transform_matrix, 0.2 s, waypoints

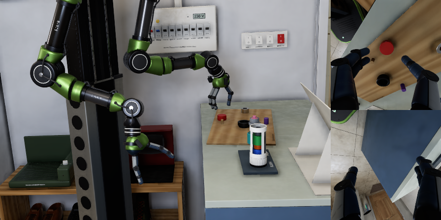R 296 -145 878, 47 28 -83, 42 76 50, 126, tips 0 -75 146, 12 74 147, -12 74 147. L 242 476 966, 0 0 -100, 37 93 0, 71, tips 0 44 145, 12 -44 147, -12 -44 147. Base. Camera 1230 -1355 1500, -57 78 -26, 82 57 -5
right matrix: -0.773 0.421 0.475 0.296 0.587 0.758 0.284 -0.145 -0.240 0.498 -0.833 0.878; gripper: 0.126; thumb: 0.000 -0.075 0.146; index: 0.012 0.074 0.147; middle: -0.012 0.074 0.147
left matrix: -0.930 0.369 0.003 0.242 0.369 0.930 -0.005 0.476 -0.004 -0.003 -1.000 0.966; gripper: 0.071; thumb: 0.000 0.044 0.145; index: 0.012 -0.044 0.147; middle: -0.012 -0.044 0.147
base: 0.000 0.000 0.000

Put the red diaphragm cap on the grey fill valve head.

right matrix: -0.772 0.424 0.474 0.295 0.591 0.754 0.287 -0.145 -0.235 0.501 -0.833 0.878
left matrix: -0.931 0.366 0.001 0.240 0.366 0.931 0.004 0.479 0.001 0.004 -1.000 0.955; thumb: 0.000 0.045 0.145
